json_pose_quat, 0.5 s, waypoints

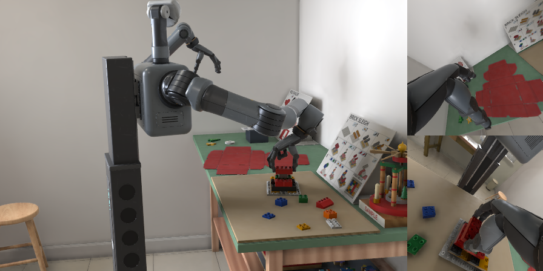R 486 -120 112, 0 0 -100, -92 39 0, 57, tips 18 11 124, 27 84 124, 6 84 124, -14 43 56. L 363 486 447, 0 0 -100, -100 0 0, 96, tips 17 13 122, 29 -106 123, 6 -107 125, -18 -107 121. Base. Camera -284 -1769 629, 26 94 -21, 96 -27 -3
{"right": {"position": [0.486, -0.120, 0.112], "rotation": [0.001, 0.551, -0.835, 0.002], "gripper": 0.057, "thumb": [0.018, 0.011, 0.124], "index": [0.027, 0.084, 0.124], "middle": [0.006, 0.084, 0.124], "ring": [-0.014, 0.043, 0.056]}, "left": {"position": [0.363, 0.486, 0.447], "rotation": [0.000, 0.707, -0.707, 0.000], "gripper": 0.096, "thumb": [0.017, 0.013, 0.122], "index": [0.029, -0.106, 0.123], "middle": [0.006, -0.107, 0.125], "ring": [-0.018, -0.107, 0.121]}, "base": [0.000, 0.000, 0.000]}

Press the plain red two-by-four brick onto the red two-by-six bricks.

{"right": {"position": [0.486, -0.118, 0.089], "rotation": [0.001, 0.555, -0.832, 0.002], "gripper": 0.043, "thumb": [0.022, 0.055, 0.111], "index": [0.025, 0.060, 0.121], "middle": [0.006, 0.061, 0.118], "ring": [-0.013, 0.043, 0.056]}, "base": [0.000, 0.000, 0.001]}
